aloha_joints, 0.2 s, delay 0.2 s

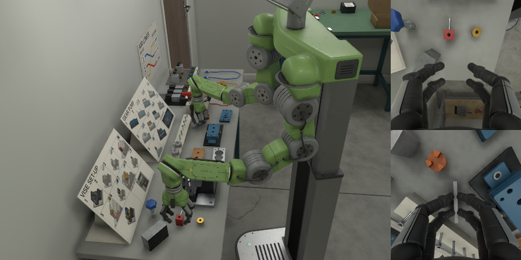R joints 50 -12 63 38 145 108 -28, 352 -522 28, 0 0 -100, -55 83 0, 2, tips 18 -9 146, 18 9 146, -18 9 146, -18 -9 146. L joints 5 -10 60 59 55 -141 35, 503 233 134, 0 0 -100, -97 26 0, 43, tips 18 30 147, 18 -30 147, -18 -30 147, -18 30 147. Torso joints 827. Base. Camera 448 1146 1196, -3 -81 -59, -99 9 -7
[0.086, -0.178, 1.054, 1.036, 0.952, -2.460, 0.607, 0.34, 0.018, 0.030, 0.147, 0.018, -0.030, 0.147, -0.018, -0.030, 0.147, -0.018, 0.030, 0.147, 0.877, -0.214, 1.103, 0.668, 2.538, 1.893, -0.497, 0.02, 0.018, -0.009, 0.146, 0.018, 0.009, 0.146, -0.018, 0.009, 0.146, -0.018, -0.009, 0.146, 0.827, 0.000, 0.000, 0.000]

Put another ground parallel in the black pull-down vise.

[0.087, -0.179, 1.054, 1.037, 0.953, -2.460, 0.606, 0.34, 0.018, 0.030, 0.147, 0.018, -0.030, 0.147, -0.018, -0.030, 0.147, -0.018, 0.030, 0.147, 0.859, -0.290, 1.279, 0.701, 2.438, 2.082, -0.597, 0.00, 0.018, 0.003, 0.140, 0.018, -0.010, 0.136, -0.018, -0.010, 0.136, -0.018, 0.010, 0.136, 0.827, 0.000, 0.000, 0.000]
